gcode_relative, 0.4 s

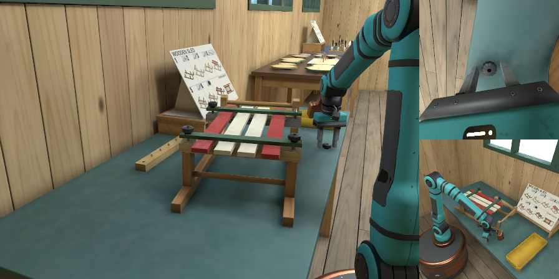R 213 -550 18, 0 0 -100, 92 40 0, 48. Camera 275 813 482, 27 -91 -33, -96 -28 0

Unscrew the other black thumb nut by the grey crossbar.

G91 G1 X3.3 Y1.2 Z66.7 A0.0 B0.1 C-3.9 S48.3
